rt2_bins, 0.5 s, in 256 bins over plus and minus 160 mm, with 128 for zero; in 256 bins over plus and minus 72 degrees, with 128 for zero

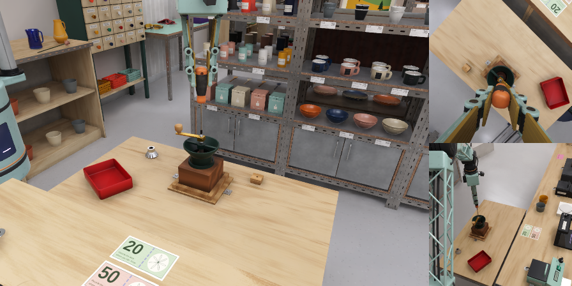R 772 261 1166, 0 0 -100, -80 -60 0, 31. Base. Camera 1168 -457 1417, -38 78 -49, 89 45 2

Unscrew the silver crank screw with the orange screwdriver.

0 129 129 123 128 128 78 223 128 128 128
